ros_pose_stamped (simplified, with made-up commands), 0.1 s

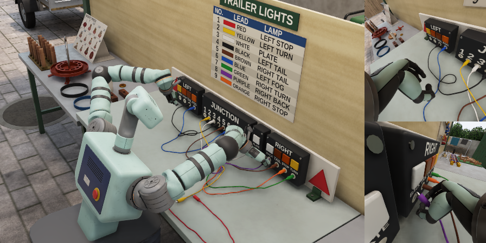R 736 -135 845, 57 -2 -82, 1 -100 3, 1, tips 17 29 90, 16 47 91, 6 38 53. L 547 313 992, 33 -30 -90, -17 -95 26, 10, tips 14 -23 91, 15 -56 91, 5 -36 62. Base. Camera -382 -1189 1918, 47 73 -50, 84 -54 0
right_pose: {position: {x: 0.7357, y: -0.1354, z: 0.8453}, orientation: {x: 0.953, y: 0.008, z: 0.301, w: 0.014}}
right_gripper: {position: 0.0008}
right_thumb: {thumb_x: 0.0169, thumb_y: 0.0289, thumb_z: 0.0896}
right_index: {index_x: 0.0156, index_y: 0.0466, index_z: 0.0906}
right_middle: {middle_x: 0.0058, middle_y: 0.0380, middle_z: 0.0529}
left_pose: {position: {x: 0.5468, y: 0.3133, z: 0.9920}, orientation: {x: 0.972, y: -0.059, z: 0.178, w: 0.144}}
left_gripper: {position: 0.0103}
left_thumb: {thumb_x: 0.0144, thumb_y: -0.0231, thumb_z: 0.0908}
left_index: {index_x: 0.0147, index_y: -0.0556, index_z: 0.0914}
left_middle: {middle_x: 0.0054, middle_y: -0.0363, middle_z: 0.0620}
base: {forward: 0.0000, left: 0.0000, turn_left: 0.000}

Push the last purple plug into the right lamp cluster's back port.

right_pose: {position: {x: 0.7335, y: -0.1351, z: 0.8445}, orientation: {x: 0.954, y: 0.007, z: 0.301, w: 0.014}}
right_gripper: {position: 0.0000}
right_thumb: {thumb_x: 0.0182, thumb_y: 0.0451, thumb_z: 0.0808}
right_index: {index_x: 0.0191, index_y: 0.0315, index_z: 0.0801}
right_middle: {middle_x: 0.0058, middle_y: 0.0375, middle_z: 0.0522}
left_pose: {position: {x: 0.5471, y: 0.3131, z: 0.9919}, orientation: {x: 0.972, y: -0.059, z: 0.178, w: 0.144}}
left_gripper: {position: 0.0104}
left_thumb: {thumb_x: 0.0148, thumb_y: -0.0233, thumb_z: 0.0900}
left_index: {index_x: 0.0143, index_y: -0.0553, index_z: 0.0914}
left_middle: {middle_x: 0.0054, middle_y: -0.0363, middle_z: 0.0621}
base: {forward: 0.0001, left: -0.0001, turn_left: 0.000}
